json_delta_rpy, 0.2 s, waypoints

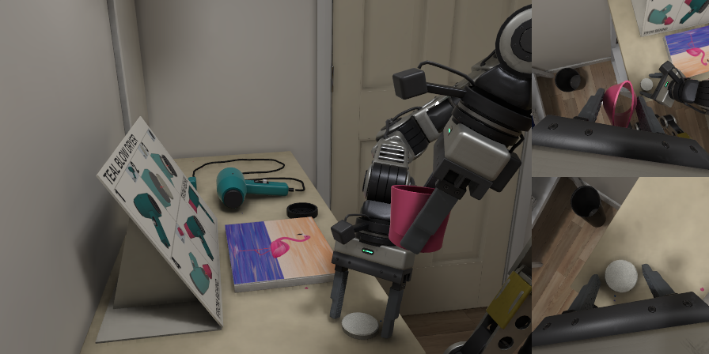R 475 141 817, 23 28 -93, 76 -65 0, 74. L 460 283 1036, 40 -17 -90, -40 -92 0, 55. Base. Camera 644 718 1248, -5 -95 -32, -100 7 -4

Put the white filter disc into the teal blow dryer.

{"right": {"grip": 0.65}, "left": {"grip": 0.41}, "base": {"forward": -0.2, "left": 0.0, "turn_left": 0.0}}
